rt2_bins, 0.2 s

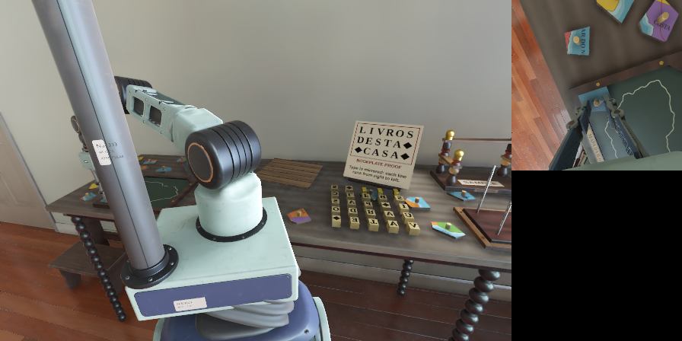R 501 503 43, 0 1 -100, 91 -41 -1, 30. Base. Camera -397 -31 488, 91 -6 -42, -9 -99 -7

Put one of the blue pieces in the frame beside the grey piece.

0 128 128 141 128 128 128 200 128 128 128
